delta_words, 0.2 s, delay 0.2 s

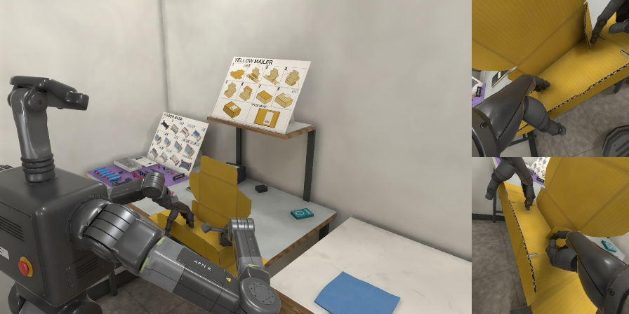R -35 705 994, -18 97 17, -1 -18 98, 0, tips 33 78 95, 29 109 121, 6 40 64, -10 38 59, -22 38 54. L -214 696 1117, -8 99 -7, -71 -11 -70, 96, tips 15 8 123, 21 -104 125, 4 -106 125, -13 -107 122, -28 -104 103. Base. Camera 720, 0 34 94, 100 0 0

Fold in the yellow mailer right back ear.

R left 3 down 3 away 38 cw 8t500500501i501502500m500500500r500499501l500500500 L left 5 down 14 near 3 tipnear 3 tipleft 3 close 12t501500500i500498499m499512503r500501500l500499500 B500500500
